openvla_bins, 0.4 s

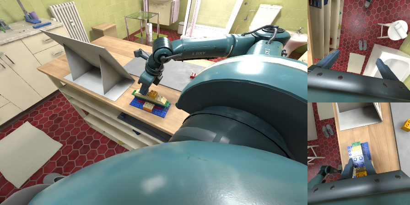R -45 -63 537, -34 48 81, 43 -68 59, 31. L -592 -7 197, 0 65 76, -46 67 -58, 110. Base. Head -48 49. Camera 462, 0 -65 -76

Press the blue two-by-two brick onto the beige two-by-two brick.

128 130 128 128 128 128 0 128 128 128 128 128 128 255 128 128 128 128 128
